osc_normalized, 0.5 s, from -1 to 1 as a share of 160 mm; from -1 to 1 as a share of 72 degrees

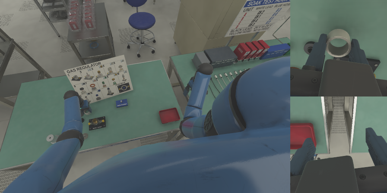R 386 -496 177, 0 0 -100, 0 -100 0, 94. L 592 237 46, -1 0 -100, -17 -99 0, 43. Base. Camera 92 -25 916, 45 -19 -87, -39 -92 0

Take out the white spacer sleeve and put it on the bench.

[0.000, 0.000, 0.000, 0.000, 0.000, 0.000, -1.00, 0.001, 0.004, -0.031, 0.000, 0.000, 0.000, 0.30, 0.000, 0.000, 0.000]
